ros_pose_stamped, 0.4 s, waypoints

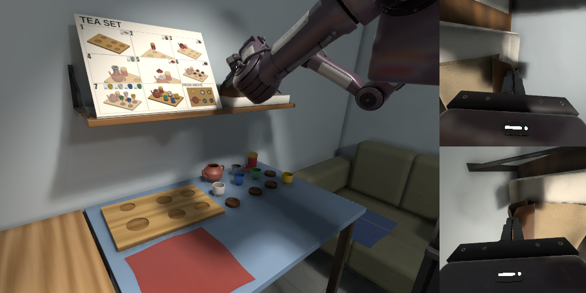R 710 -173 456, 77 1 -64, -64 0 -77, 2. L 713 20 442, 77 1 -64, 64 1 77, 3. Base. Camera -109 695 502, 74 -59 -31, -61 -79 5
right_pose: {position: {x: 0.7102, y: -0.1726, z: 0.4563}, orientation: {x: -0.643, y: 0.639, z: -0.296, w: 0.303}}
right_gripper: {position: 0.0023}
left_pose: {position: {x: 0.7126, y: 0.0198, z: 0.4417}, orientation: {x: 0.637, y: 0.644, z: 0.302, w: 0.297}}
left_gripper: {position: 0.0030}
base: {forward: 0.0000, left: 0.0000, turn_left: 0.000}

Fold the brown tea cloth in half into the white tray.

right_pose: {position: {x: 0.6908, y: -0.1727, z: 0.4399}, orientation: {x: -0.646, y: 0.637, z: -0.297, w: 0.298}}
right_gripper: {position: 0.0000}
left_pose: {position: {x: 0.6949, y: 0.0191, z: 0.4281}, orientation: {x: 0.637, y: 0.644, z: 0.302, w: 0.297}}
left_gripper: {position: 0.0002}
base: {forward: -0.0002, left: -0.0003, turn_left: 0.000}
